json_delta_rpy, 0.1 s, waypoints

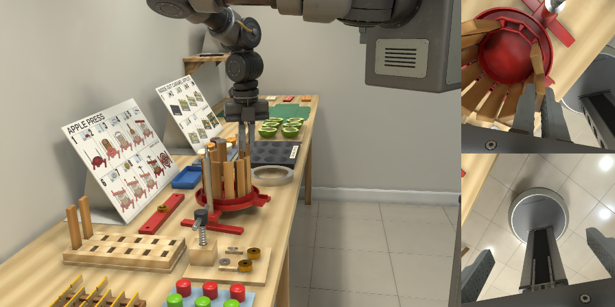R 281 -60 442, 0 0 -100, 0 -100 0, 110. L 415 286 184, 0 0 -100, -47 -88 0, 9. Base. Camera -499 947 511, 80 -53 -29, -56 -82 -5

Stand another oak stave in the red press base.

{"right": {"position": {"x": 0.2, "y": -0.1, "z": -0.1}}, "left": {"position": {"x": 0.2, "y": 0.3, "z": -24.2}, "grip": 0.00}}
